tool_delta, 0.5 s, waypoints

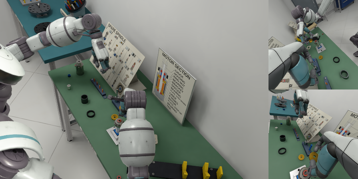R 9 975 852, -22 97 9, 21 -4 98, 19, tips 25 30 134, 25 84 136, 9 56 79. L -122 921 1074, -1 100 -1, -58 0 82, 14, tips 24 -34 133, 26 -82 136, 9 -54 93. Base. Camera 1143, 5 70 71, 100 -7 0

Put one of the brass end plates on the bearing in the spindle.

R503455529501501501485t500505498i501493498m500500500 L500500500500500500499t500500500i500501500m500500500 B500500500
